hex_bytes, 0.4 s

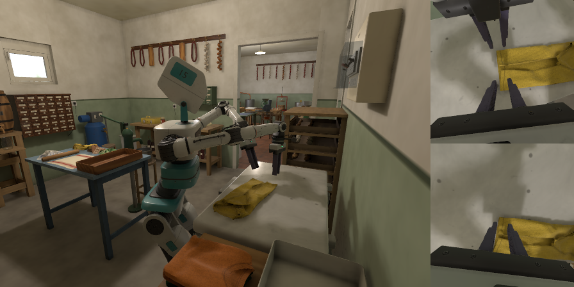R 341 450 1125, -3 100 -9, -60 -9 -80, 30. L 237 446 1205, 27 91 -31, -60 -9 -79, 30. Base. Camera 1388, 0 24 97, 100 1 0

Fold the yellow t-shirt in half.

7C67FA980800800800BEB778811963800800800BD2800800800
